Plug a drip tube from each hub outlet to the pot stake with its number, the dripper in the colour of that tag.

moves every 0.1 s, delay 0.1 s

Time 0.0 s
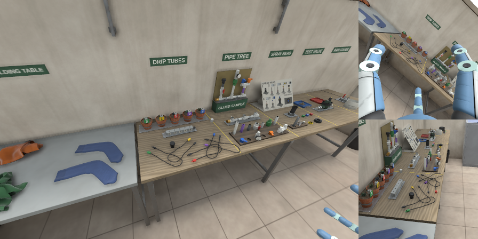C536 R609606285446507584582485555142t500418647i571541647m429541647e599527240

hold
B503500501
B510499505
B521499510
B531499515
B540499519
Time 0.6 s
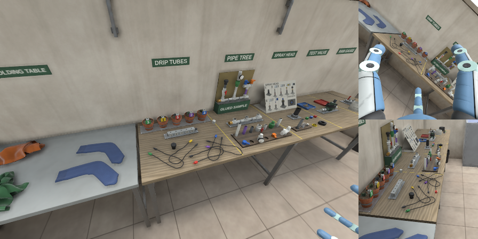C536 R609606285446507584582485555142t500418647i571541647m429541647e599527241

B549498522
B555498525
B561498529
B565498531
B567498532
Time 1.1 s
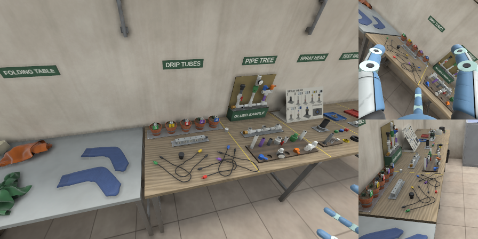C536 R609606285446507584582485555142t500418647i571541647m429541647e599527237

B567498531
B567498531
B564498530
B559499528
B554499526
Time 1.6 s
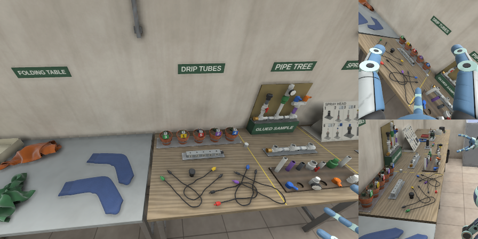C536 R609606285446507584582485555142t500418647i571541647m429541647e599527240

B546499522
B538498518
B529498514
B520499509
B510500504
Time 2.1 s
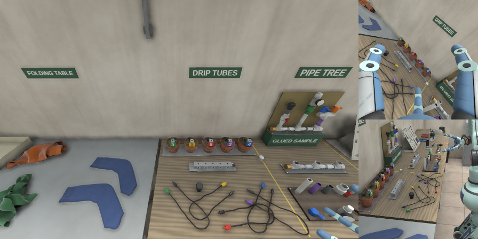C536 R609606285446507584582485555142t500418647i571541647m429541647e599527240

hold
hold
hold
hold
hold
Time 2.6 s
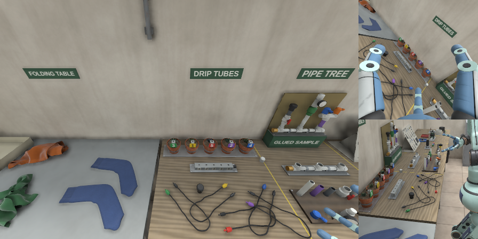C536 R609606285446507584582485555142t500418647i571541647m429541647e599527240

hold
hold
R495502502499502503500t500508500i493496500m507496500
R489504505497504507500t500512500i490494500m510494500
R482505507496506511500t500511500i490495500m510495500
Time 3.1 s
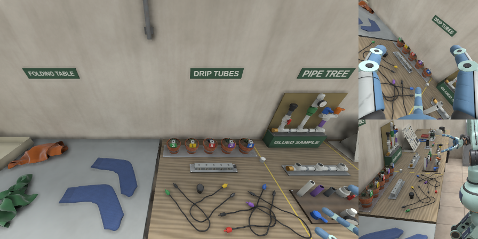C536 R608607286447506585584489553138t500423647i567538647m433538647e599527240

R479508510494508513500t500508499i491495499m509495499
R488513514493509514500t500506500i491495500m509495500
R500519518491509514500t500505500i491494500m509494500
R505523525489507513500t500506500i490494500m510494500
R503524532488506512500t500507500i490494500m510494500
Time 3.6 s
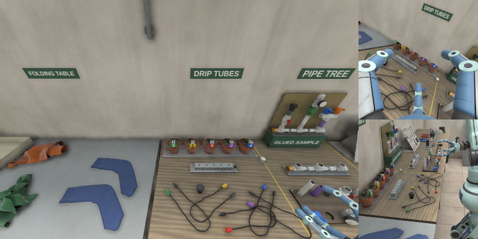C536 R603615296460507591590520538103t500437647i550529647m450529647e600529245

R493521539488503511500t500508500i490494500m510494500
R483517543489500510500t500508500i490494500m510494500
R475512543490498508500t500508500i490494500m510494500
R469509541491496506500t500508500i489494500m511494500
R464507537492495505500t500508500i489494500m511494500
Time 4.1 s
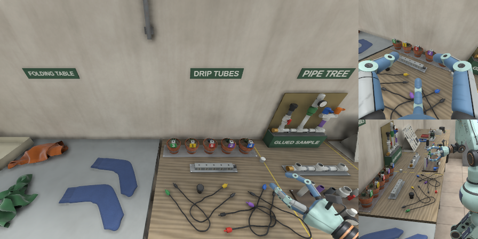C536 R595624316458516589585541533075t500448647i537521647m463521647e597530257

R461506534493495505500t500511500i489494500m511494500
R458505531494495506500t500512500i489494500m511494500
R455504529494495506500t500512500i489494500m511494500
R453504525493495505500t500512500i490494500m510494500
R452505522493495505500t500513500i495497500m505497500
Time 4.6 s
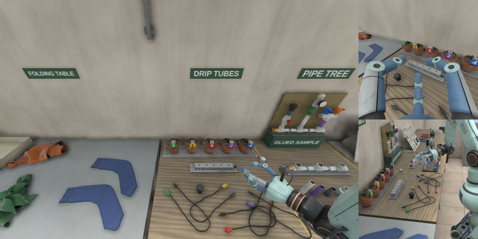C536 R570627334447523581576555534036t500467647i519511647m481511647e582530270

R450506519492495506500t500513500i496498500m504498500
R450506516492495507500t500505500i497498499m503498499
R449506512492496507500t500506497i489494495m511494495
R448507509491497506500t500505500i500500499m500500499
R447509506489497506500t500508497i493496496m507496496
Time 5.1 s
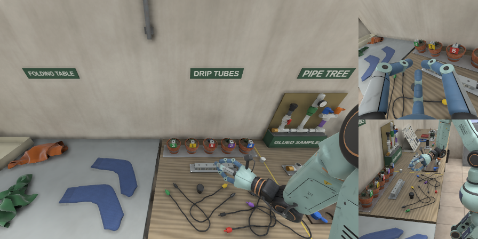C536 R545631342438527574567568530015t500479645i511507645m489507645e572530275

R449511503488498506500t500513494i486492491m514492491
R451515500487499507500t500499501i504502502m496502502
R453519497486501507500
R459523494484502505500t500494504
R466527491483503504500
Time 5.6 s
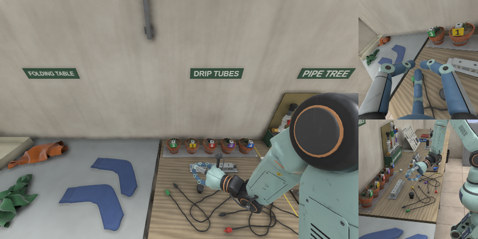C536 R516641342434538564556582509017t500482646i514508646m486508646e556532282

R474529490483505504500
R482531490483507503500
R489532490483508502500
R493532490484509501500
R496532490485510500500
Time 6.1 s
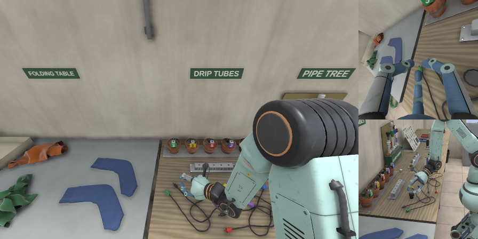C536 R507656337438552559551584480019t500482647i515509646m485509646e549537288

R497532491485510500500
R498525496488508500500
R498518500492506500500
R499511501496503500500
R499504501498501500500
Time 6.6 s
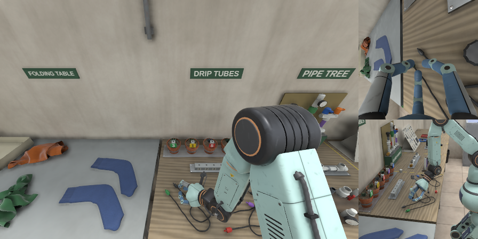C536 R505671335446564555545577455019t500482647i515509646m485509646e543543294

R500501500
hold
hold
hold
R497503505
R493507511500501500500
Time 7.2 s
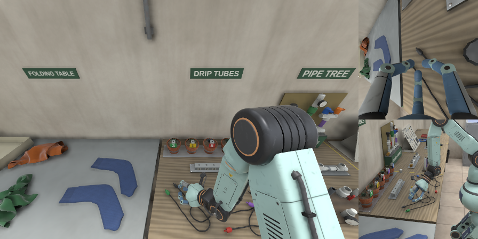C536 R505671335446564554545577454019t500482647i515509646m485509646e542544294

R490512516
R489515518
R492516514
R496515507
R499511502501500499500
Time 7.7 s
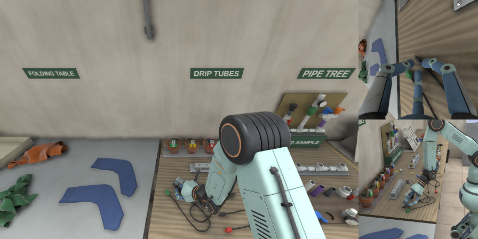C536 R501679343446564555545576454019t500482647i515509646m485509646e538552301

R500507501
R500504500
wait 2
Ri500502501m500503501
hold
Ri501503501
Rm499504501
Ri501504501
Rt500490500i491496500m509496500
Rt500486500i489496498m511496498
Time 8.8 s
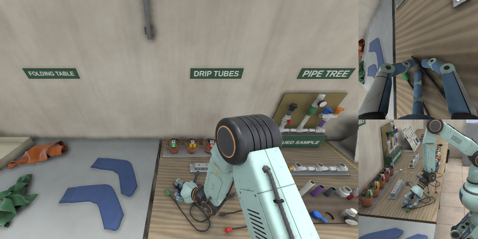C536 R501681343447564555545577454019t500482647i515508646m485507646e537554302

Rt500486500i491496498m509497498
Ri495498498m505498498
hold
hold
hold
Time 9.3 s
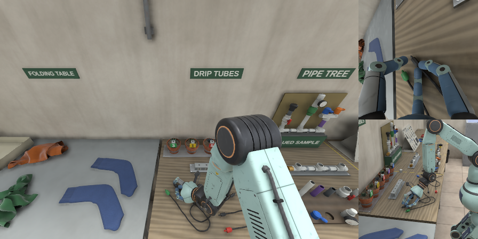C536 R501681343447564555545577454020t500466647i509504646m491504646e537554302

hold
hold
hold
R499489498
R498477495
R498466492502494498500
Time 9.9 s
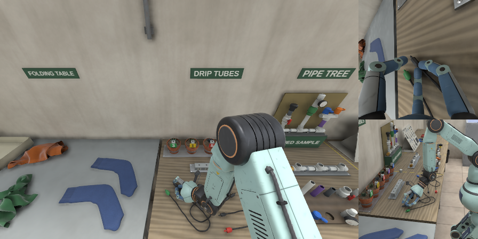C536 R500676342447564555545577454020t500466647i509504646m491504646e538550298

R498460490504487496500
R498458491506484495500
R499460491507485494500
R498462492508485493500
R498464492508485492500
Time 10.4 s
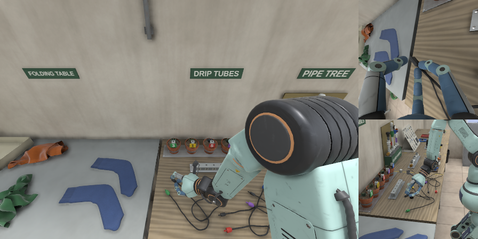C536 R499657337441564549561575474019t500466647i509504646m491504646e543535284

R498465493509486492500
R498466493510487492500
R498467493510488492500
R498468493510488492500
R498469493511488491500i495499498
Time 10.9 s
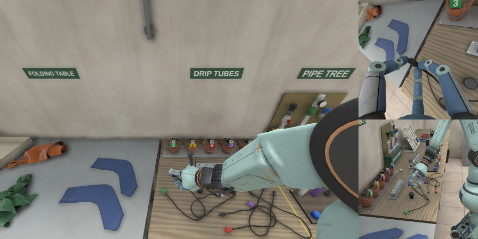C536 R498636332440565545576565507019t500466647i509504646m491504646e549521260

R498470493511489491500i493498498
R499470493511490491500i492497497
R502470494512490491500i492497497
R506471494513491490500i492497497
R512473494512493489500i491497497
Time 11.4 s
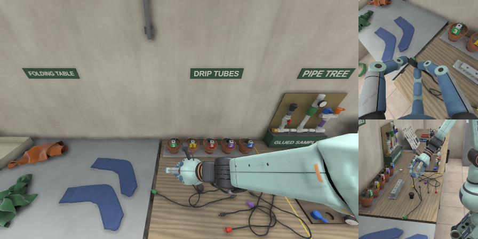C536 R498621329442566548581548533018t500466647i507503646m491503646e553516244

R521478495511495488500i491497497
R529484497511497487500
R533492500509499485500i491496496
R536499502508500483500
R536504504506500483500i491496496
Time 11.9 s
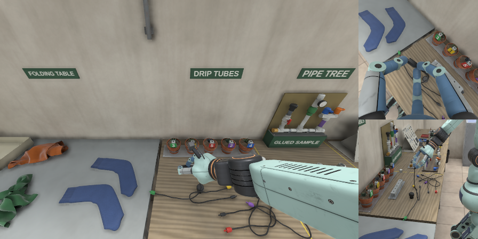C536 R515612328458569559588515545018t500466647i504502647m489502647e557515225

R536505505505500482500i491496496
R536505507505500482500t500501499i491496496
R536504508505500482500t500502499i491496496
R537504509505500482500t500503499i491496496
R538504509505499482500i490496496
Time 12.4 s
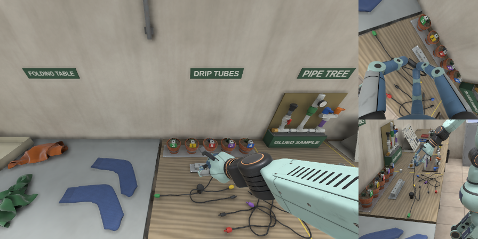C536 R533614331479573565587484546017t500467646i503502648m488502647e556515223

R538505509504499482500
R539507509503500482500t500500501
R539509508502500482500t500498501i491496495
R539513507500499481500
R535521506498497482500i490496495
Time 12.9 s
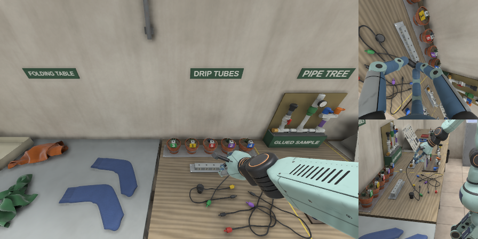C536 R555617336502572569576454546016t500467647i501501648m487502647e554515226

R529529507496495483500
R518533511495492485500
R508533515495490487500
R500530518497489489500i490496495
R494526520498488490500
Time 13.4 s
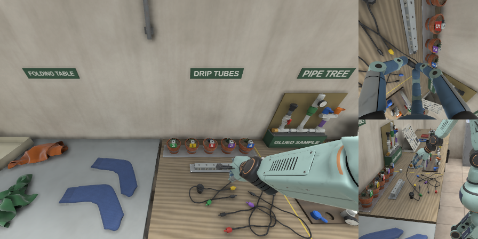C536 R566633342514575565553439559016t500467647i500501648m486502648e554517245

R491524521499487491500
R491524521499487491500i490496495
R491523521500487492500
R491523520500487493500
R490523520501487493500i490496495
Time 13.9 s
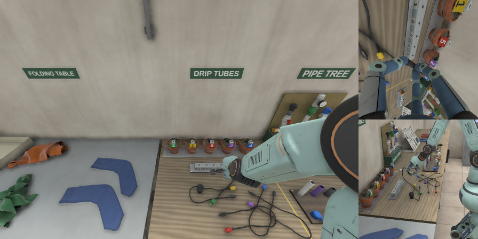C536 R561648354510574566524434571017t500467647i499501649m486502648e554525270

R490523521502487494500
R491523520502487495500
R492523520502488495500
R493518516502491497500i490496495
R495513511501495499500
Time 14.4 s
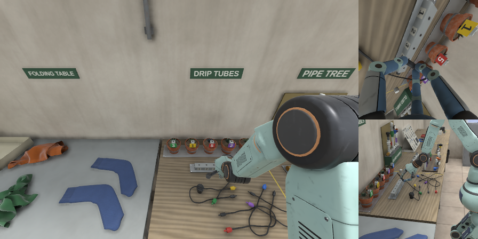C536 R556660365502572570502430571018t500467647i498501649m485502648e554535286

R498506505
R499502501
Ri490495495
R500500501
hold
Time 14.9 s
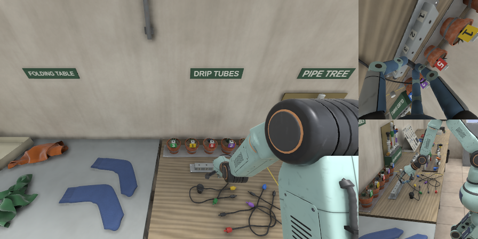C536 R555661367501571570501430571018t500467647i498501649m485502648e554537288

R500500500
Ri490496495
hold
Rt500488500i505501501m513500496
Ri509501502m514499494
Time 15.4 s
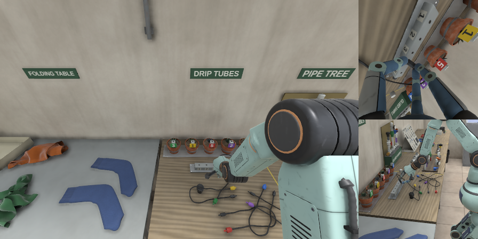C536 R555661367501571570501430571018t500466647i498501650m485502648e554537288

Rt500491500i509501502m512499495
Ri508503502
Ri507506501
Ri506506501
Ri505505500
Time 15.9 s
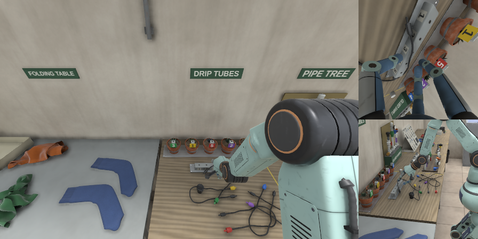C536 R555661367501571570501430571025t500455647i512506653m498501643e554537288

Ri500501499
Ri498499498
Ri496498497
Ri496498497
Ri496498497
Ri495498496
Rt500511500i507504500m490506504
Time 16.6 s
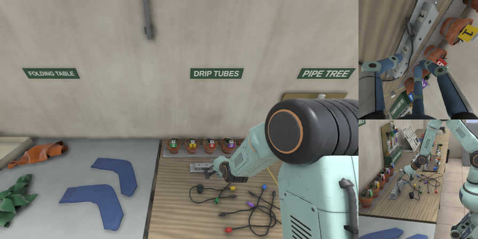C536 R555661367501571570501430571023t500455647i509505649m498501643e554537288

Rt500515501i507504500m493505500
Rt500515501i507504500m490507503
Rt500516499i504502498m484510506
Rt500512499i502501498m483509506
Rt500508499m483509505
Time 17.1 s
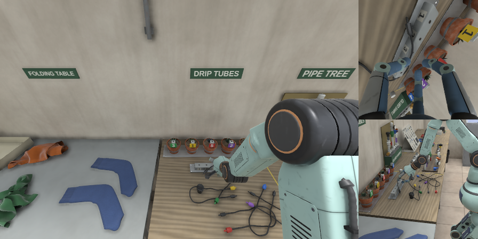C536 R555661367501571570501430571027t500478647i516509647m479512650e554537288

Rm486508502
Rm487508501
Rm488507500
Rm488507499
Rm488507498
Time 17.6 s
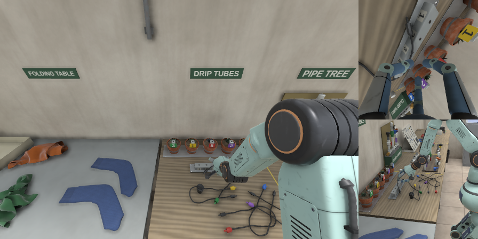C536 R555661367501571570501430571040t500481647i517510647m460523652e554537288

Rm488507498
Rm488507497
R500501500500499500500m488507497
R497502500497497499500m491505497
R494502500494496499500
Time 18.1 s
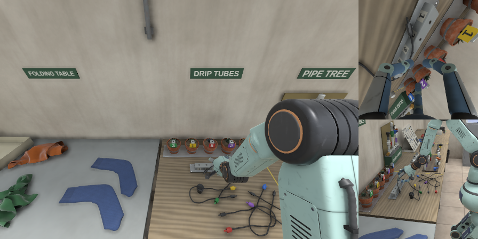C536 R555662367500572569499431572054t500481647i517510647m443533648e554537288

R491503501491493498500
R488505501488491496500
R488506501487490495500
R488506501487490494500
R488506501487490493500
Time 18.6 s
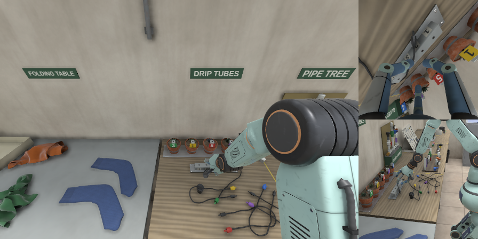C536 R549665367497585552482448584055t500481647i517510647m440534647e552537288

R488507501488490492500
R489508501488491491500
R490509501489491490500
R492509501489492489500
R493510501490493489500
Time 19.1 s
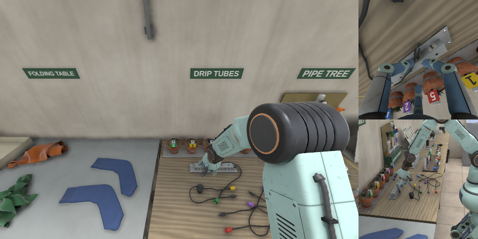C536 R544669367505595532461473588056t500481647i517510647m440534647e547542293

R495507501493494492500
R497504500495496495500
R499503500497498497500
R499502500499499498500
R499501500
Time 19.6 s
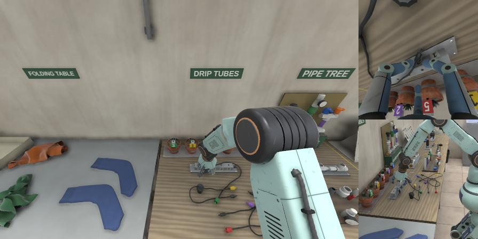C536 R542672367513596524453484587056t500481647i517510647m440534647e544545296

R499500500499500499500
R500500500
R500500500500500500500
hold
hold
R501505500505503499500
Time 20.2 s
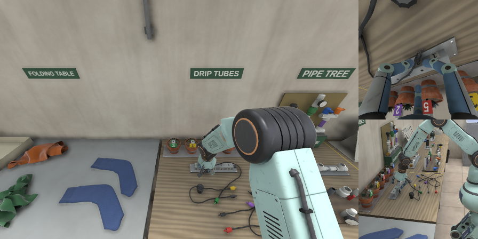C536 R542672367514596524453485587056t500481647i517510647m440534647e544546296

R502509499510506498500
R501512499510506498500
R499512500507505499500
R499512500
R500509501
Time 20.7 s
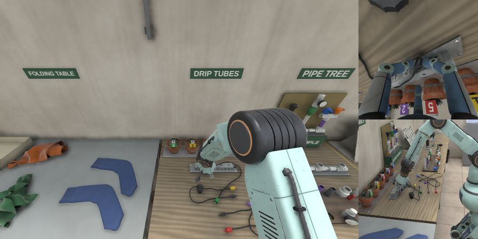C536 R543677367519592535460475588056t500481647i517510647m440534647e542547297

R500505501
R500503500
R500501500
hold
hold
R503499500
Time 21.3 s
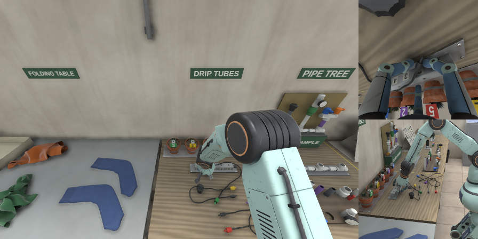C536 R543679367519592535460475588056t500481647i517510647m440534647e541549299

R504498500
R503499500
hold
hold
hold
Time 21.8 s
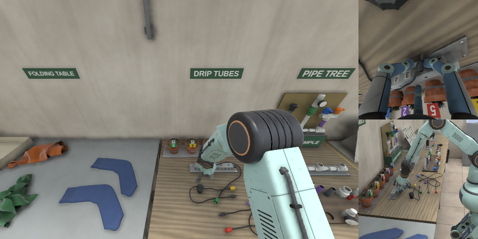C536 R544679367519592535460475588056t500481647i517510647m440534647e542549298

Rt500511500i493496501
hold
Ri492496500
Ri494497499
Rt500502500i494497498
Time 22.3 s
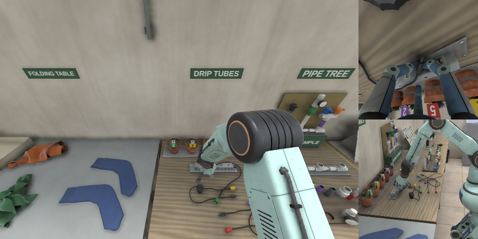C536 R544679367519592535460475588044t500491647i510506648m440534647e542549298

Rt500501500i497498499
hold
Ri500499500
hold
hold
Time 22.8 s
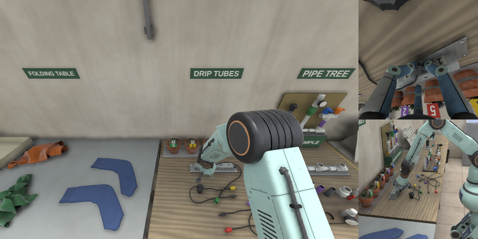C536 R544679367519592535460475588041t500492647i507505647m440534647e542549298

hold
hold
R501498498
R502496494
R504496488501503500500
R506497483500507500500
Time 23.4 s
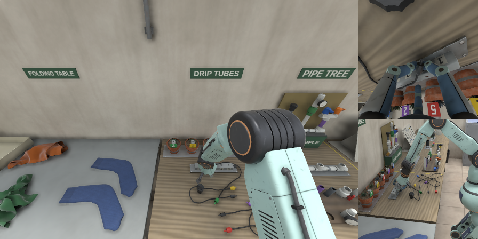C536 R545678365519592535460474588041t500492647i507505647m440534647e542547297

R507499481500509500500
R508501479500509500500
R508503480500507500500
R507504482500506500500
R506507485499504500500
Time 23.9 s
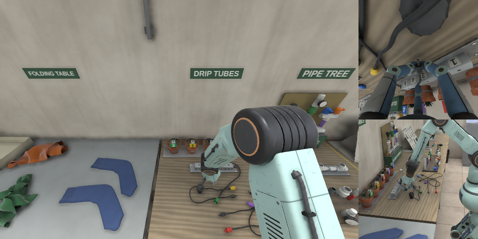C536 R549678355524592533473474593041t500492647i508504647m440534647e543544294

R504508488
R503507490
R502505493
R502503496
hold
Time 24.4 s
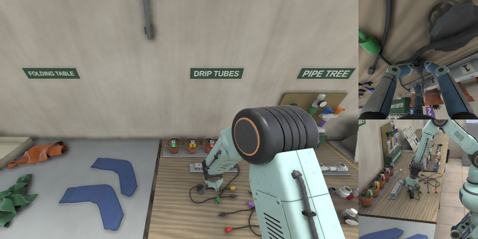C536 R550681350524592532476474594040t500493646i507505647m440534647e543544295

Rt500498500
Rt500497501
Rt500496501
Ri499498499
Rt500496502
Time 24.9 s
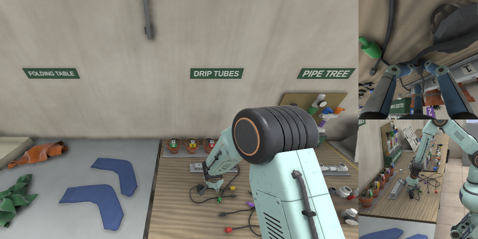C536 R551681349524592531476474594041t500492646i507505647m440534647e543544295

Ri499499499
Rt500497503
hold
hold
Rt500497502
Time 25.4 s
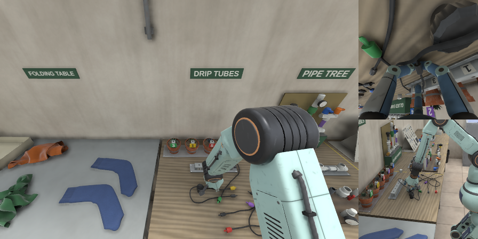C536 R551681349524592531476474594041t500492647i507504647m440534647e543544295

R499501499
R496501496t500496501
R494501493i500499500
R493501491t500495500
R495501492t500496500
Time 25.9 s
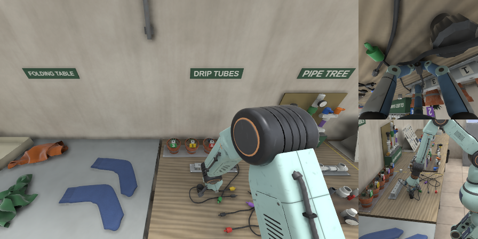C536 R549681347524592532476474594042t500491647i508504647m440534647e542544294

R497501496t500497500
Rt500499501
Rt500501501
Rt500502502
R500497501t500488500i511507500m509495500
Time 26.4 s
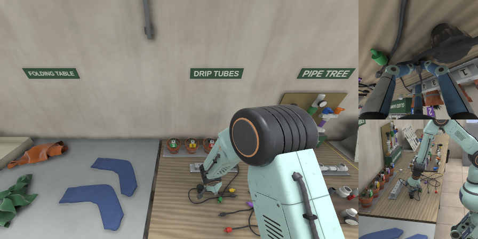C536 R548681346524592531476474594041t500491647i508504647m440534647e541543294

R500490501m510494500
R500483501500501499500m510494500
R500479501500504495500m510494500
R500480502499508492500i501501500m510494500
R501484503496512491500m510494500
